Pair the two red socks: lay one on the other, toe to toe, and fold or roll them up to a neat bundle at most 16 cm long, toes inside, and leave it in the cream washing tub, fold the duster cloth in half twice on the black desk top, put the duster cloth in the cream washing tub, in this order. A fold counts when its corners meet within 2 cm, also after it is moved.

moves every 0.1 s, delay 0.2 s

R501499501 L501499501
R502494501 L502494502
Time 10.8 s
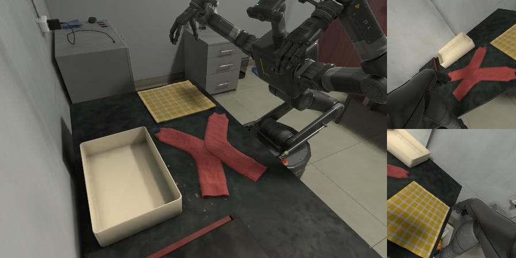C539 R495584522500600500411500454096t515488623i521606624m504606625r487607622l472604602e518572604 L578570420500600500589500546096t515512623i521394624m504394625r487393622l472396602e649577405

R503485502499500501500e498497496 L504486503499500501500e490496498
R504475503e499491495 L505476503e486491497
R504470503499500501500e502484495 L504471503e489483500
R502474502e503483494 L502473502500500500500e494480502
R500478500e503483495 L499477500e497480503
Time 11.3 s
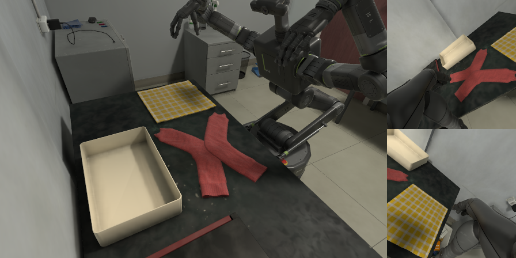C539 R496576523499600499411499454096t515488623i521606624m504606625r487607622l472604602e518569603 L580563421499600499589502546096t515512623i521394624m504394625r487393622l472396602e645575404

R499480500e504482497 L499480500e500481503
R499482500e505482498 L499482500e499483502
R499483500e505482498 L498482500e498483503
R498488500501500500500e504485498 L497486500500500499500e499486502
R497496499501500499500e502492498 L497494499e502491501
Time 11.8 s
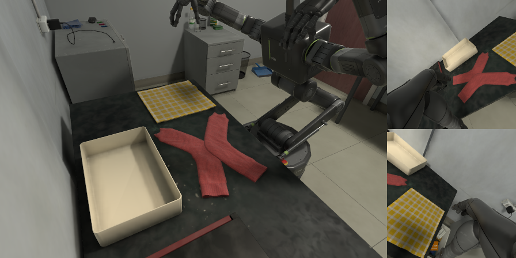C539 R496564522499600499411499454096t515488623i521606624m504606625r487607622l472604602e521559601 L580551421499600499589501546096t515512623i521394624m504394625r487393622l472396602e644564406

R498501499e500499498 L498500499
hold
L500499501500500500500
hold
R502496502
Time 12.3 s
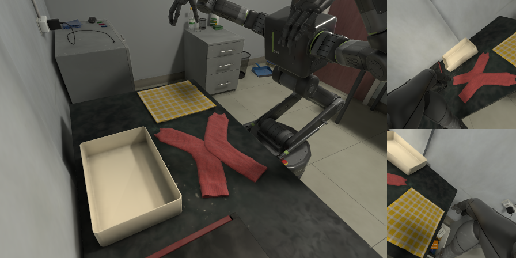C539 R494564522500600500411500454096t515488623i521606624m504606625r487607622l472604602e522556600 L578550420500600500589500546096t515512623i521394624m504394625r487393622l472396602e645560406

B503500504
B512502515
B524504530
L497501497 B536506544
B545508554
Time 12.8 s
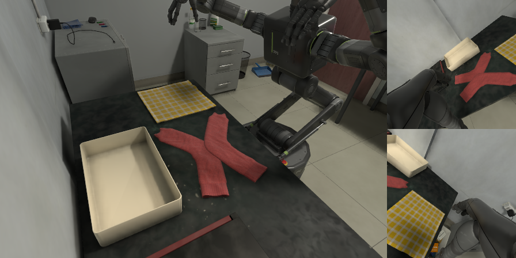C539 R493562516500600499413499451096t515488623i521606624m504606625r487607622l472604602e519556597 L580549417500600499587501549096t515512623i521394624m504394625r487393622l472396602e646560405

B550510561
B552510565
B550510563
B548509560
B542508552
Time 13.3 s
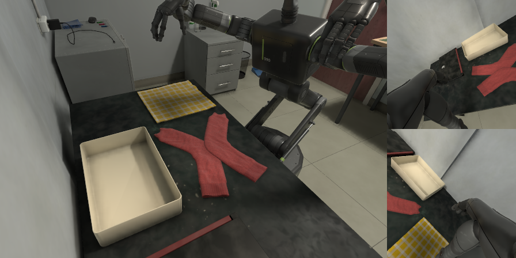C539 R483563465500600500425500433096t515488623i521606624m504606625r487607622l472604602e492556554 L589550387500600500575500567096t515512623i521394624m504394625r487393622l472396602e656560392

B533506541
B522504527
B510501513
hold
hold
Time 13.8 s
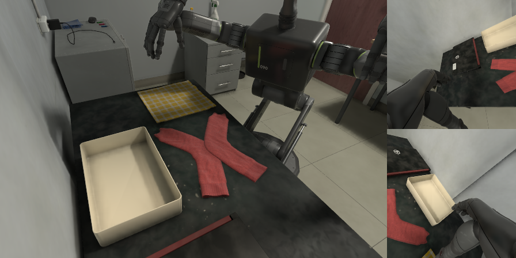C539 R484563428500600501437500422096t515488623i521606624m504606625r487607622l472604602e477555512 L601550368500600500563500578096t515512623i521394624m504394625r487393622l472396602e668560383

hold
hold
hold
hold
hold
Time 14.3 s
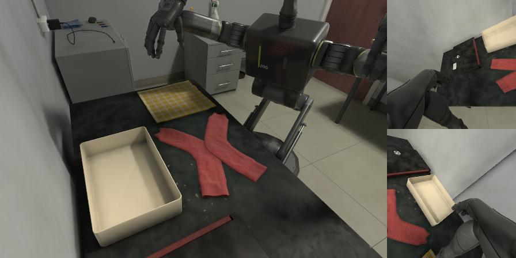C539 R483563429500600500437500422096t515488623i521606624m504606625r487607622l472604602e477556512 L601550369500600500563500578096t515512623i521394624m504394625r487393622l472396602e667560383

R501499502 L501498502
L500499501
R501501500500500498500
R504502499499501497500
R507503498498501495500
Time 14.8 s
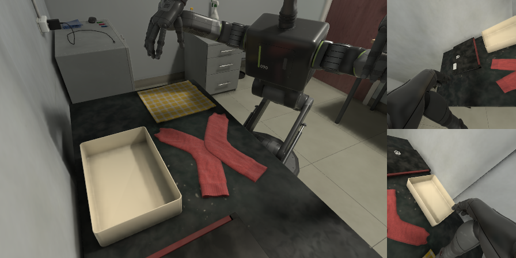C539 R484563429501600500437501422096t515488623i521606624m504606625r487607622l472604602e477556512 L601550369500600500563500578096t515512623i521394624m504394625r487393622l472396602e667560383

R510504497497502493500e499502501
R513505496497502491500e500499502
R516507496497503488500e499502502
R519507496496504486500e499502502
R520510495496505484500e498506501
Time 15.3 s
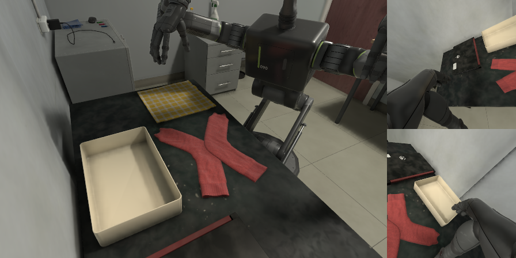C539 R489566427513599496435505424096t515488623i521606624m504606625r487607622l472604602e477557512 L601549369500600500563500578096t515512623i521394624m504394625r487393622l472396602e667560383

R523508494497506482500e499503501
R526510495498507479500e498506502
R529508496498508477500e498506502
R530508496499509474500e498506502
R531506497501510472500e498506502
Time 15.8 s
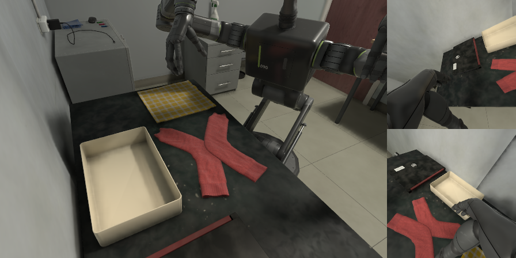C539 R503571423544589488432524431096t515488623i521606624m504606625r487607622l472604602e476558513 L601550369500600500563500578096t515512623i521394624m504394625r487393622l472396602e667560383

R532505499503512470500e498506503
R533503499505514467500e498507502
R533501500508515465500e498506504
R531499501511517463500e498507503
R529496501514518462500e498508503
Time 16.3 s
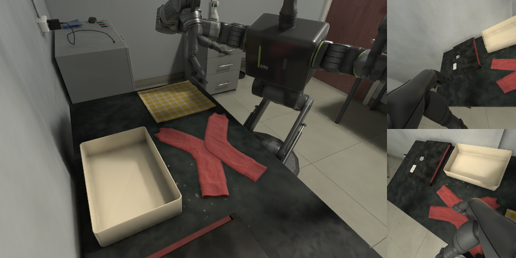C539 R522573421581554477443564448096t515488623i521606624m504606625r487607622l472604602e475562515 L601550369500600500563500578096t515512623i521394624m504394625r487393622l472396602e667560383

R527496501518519460500e498509502
R525494501521519459500e498508504
R521495501524519458500e498508504
R517494500528519458500e498508505
R513495499532519457500e498509504
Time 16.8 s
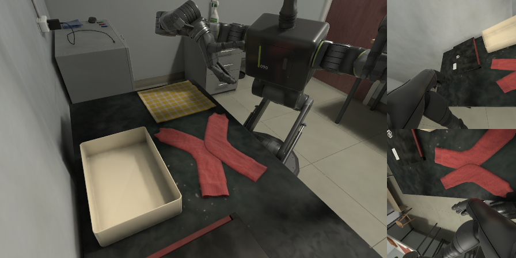C539 R537569420589500454494599489096t515488623i521606624m504606625r487607622l472604602e474565517 L601550369500600500563500578096t515512623i521394624m504394625r487393622l472396602e667560383

R511496499535519456500e498508506
R508499497538518455500e498509505
R505499496540517454500e499508503
R504501495543517452500e499508503
R503504493544516452500e499507502
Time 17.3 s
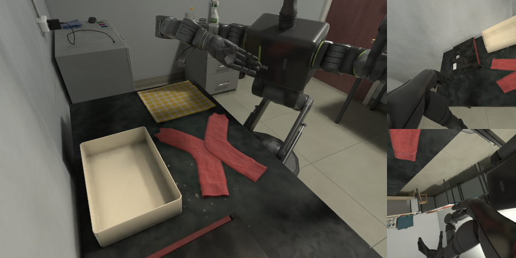C539 R542567416550484415578552535096t515488623i521606624m504606625r487607622l472604602e473570521 L601549369500600500563500578096t515512623i521394624m504394625r487393622l472396602e667560383

R502506490545516451500
R502509488547517451500
R504512487547517452500
R506515487545518455500
R507517487542519460500
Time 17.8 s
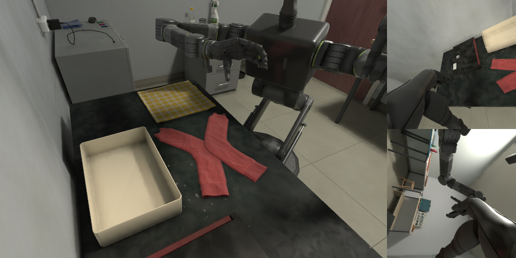C539 R542572411526527407589456512096t515488623i521606624m504606625r487607622l472604602e473572521 L601550369500600500563500578096t515512623i521394624m504394625r487393622l472396602e667560383

R508518490539520466500
R509519494536520470500
R509520498534521474500e505488483
R508521502532522478500e506485483
R507521506530523481500e507482484
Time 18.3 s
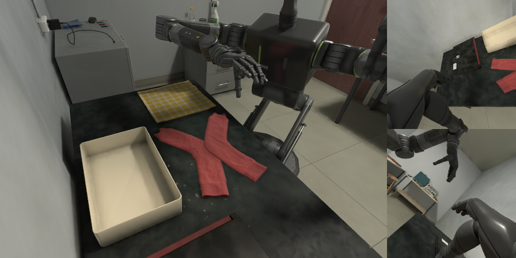C539 R547586406531573439529432433096t515488623i521606624m504606625r487607622l472604602e474567512 L601550369500600500563500578096t515512623i521394624m504394625r487393622l472396602e667560383

R505522511529524483500e508483484
R503523515528525486500e508482485
R500523519526525489500e509483486
R498522522523525492500e509482488
R496520525521525495500e510482488
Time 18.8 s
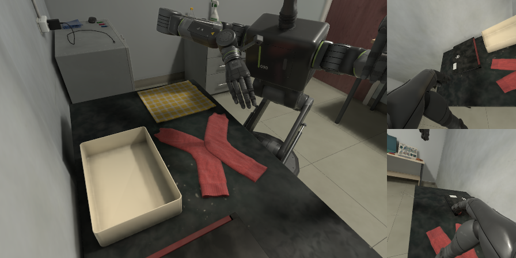C539 R549598412535587466480471406096t515488623i521606624m504606625r487607622l472604602e478560505 L601550369500600500563500578096t515512623i521394624m504394625r487393622l472396602e667560383

R493518526520525498500
R491515527518524500500
R490513529515523502500
R489510529513522504500
R488507528511520506500
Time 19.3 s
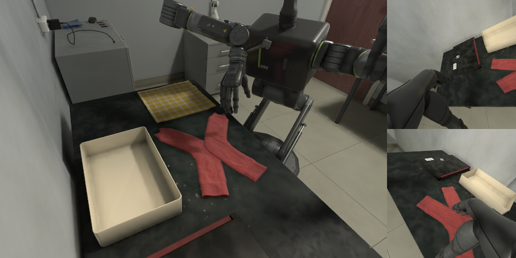C539 R546609426529594484438506422096t515488623i521606624m504606625r487607622l472604602e483551499 L601550369500600500563500578096t515512623i521394624m504394625r487393622l472396602e667560383

R488504526510518507500
R488502525509517507500
R489500523507515507500
R490498520505513507500
R491497518504511507500e506494495
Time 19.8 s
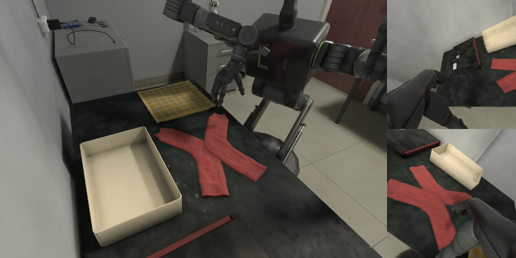C539 R539612440515599494414510451096t515488623i521606624m504606625r487607622l472604602e487545496 L601550369500600500563500578096t515512623i521394624m504394625r487393622l472396602e667560383

R492497516504509507500e505497494
R493497513503507506500e504498495
R494497510502506504500
R496497508501504503500
R498498505501502502500
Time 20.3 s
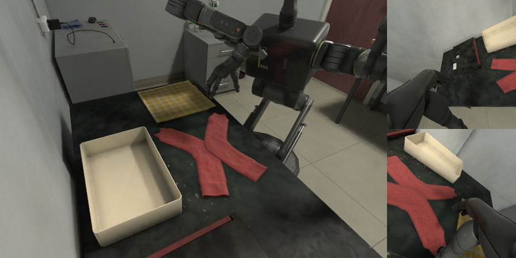C539 R533611449502600499405502468096t515488623i521606624m504606625r487607622l472604602e491541493 L601550369500600500563500578096t515512623i521394624m504394625r487393622l472396602e667560383

hold
hold
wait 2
R500499502
R500498503
hold
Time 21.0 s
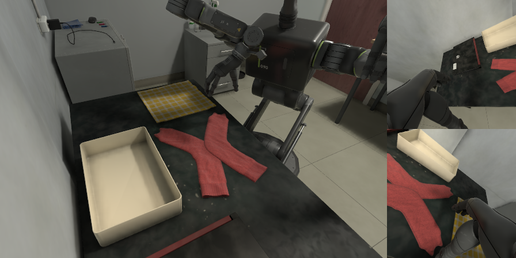C539 R533611450500600500405500470096t515488623i521606624m504606625r487607622l472604602e491540493 L601550369500600500563500578096t515512623i521394624m504394625r487393622l472396602e667560383

hold
hold
R500501501t500505501i500495501m500495500r500495500l500497502 L495507503500502500500t500495501i500505501m500505500r500505500l500503502e504502501
R500503501t500510501i500490501m500489500r500489500l500492504e503496500 L490516504500504500500t500490501i500510501m500511500r500511500l500508504e509503502
R500505501t500511501i500488501m500488500r500488500l500491504e505493500 L484525506500506500500t500489501i500512501m500512500r500512500l500509504e512504503
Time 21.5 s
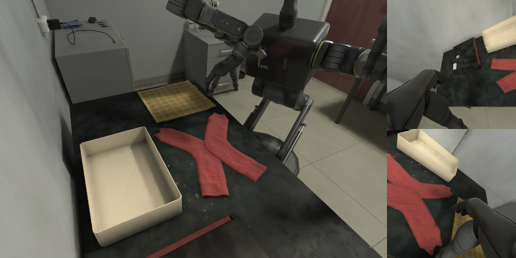C539 R533611450500600500405500470096t515488623i521605624m504606625r487607622l472604602e491540493 L601550369500600500563500577096t515512623i521395624m504394625r487393622l472396602e667560383

R500505501t500513500i500488500m500488500r500488500l501492504e506493499 L480532507500507500500t500487500i500512500m500512500r500512500l501508504e509508501
R500506501t500512500i500489500m500488500r500488500l501494503 L477537508500508500500t500488500i500511500m500512500r500512500l501506503e506512499
R500507501t500512500i500489500m500488500r500488500l500490502 L476540507500509500500t500488500i500511500m500512500r500512500l500510502e502516498
R500508501t500513500i500489500m500488500r500488500l500489502 L476540507500509501500t500487500i500511500m500512500r500512500l500511502
R500509501t500501500i500497500m500496500r500495500l500492500 L476540508500509501500t500499500i500503500m500504500r500505500l500508500
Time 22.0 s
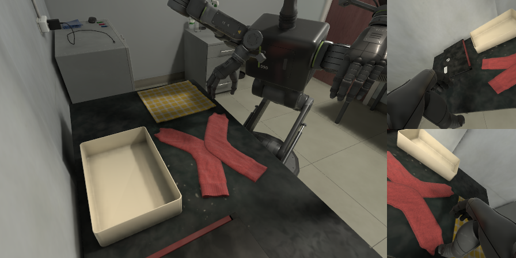C539 R533615450500600500405500470061t515508624i521585626m504585625r488585622l473590609e493539492 L590569372501600500574500568061t515492624i521415626m504415625r488415622l473410609e672565384

R500511502t500511499i500495499m500498499r500495500l500494500 L476541508500509500500t500489499i500505499m500502499r500505500l500506500
R499511501t500499500i500497500m500498500r500498500l500499500 L476540508500509500500t499500500i500503500m500502500r500502500l500501500
R499512501t500503500i500495500m500495500r500496500l500496500 L476541508500509500500t500497500i500505500m500505500r500504500l500504500
R500511501t500502500 L476541507500509501500t500499500
R501510501499500500500t501510499i500495500m500498500 L477541507500509501500t501488498i500506499
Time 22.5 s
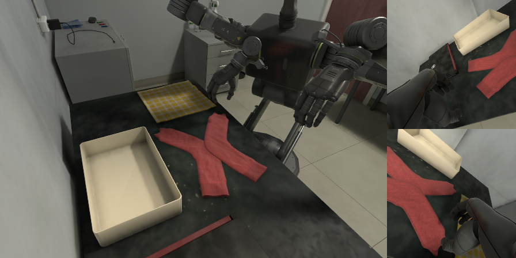C539 R533620450500600500405500470046t515517624i521577625m504579625r488577622l472581609e492541490 L578589375501600500583499556045t515483624i521423625m504422625r488422622l472419609e670572382

R500509501t502526494i500487498m500495499 L478541507500509500500t502472493i500513497m500505498
R499508501t500502500i500498500m500499500 L477540507500509500500t500498500i500502500m500501500
R500507501t499492501i500504500 L477540507499509500500t499510502i500495501
R500506501 L479539507499508501500
R500505501 L481536507500507501500
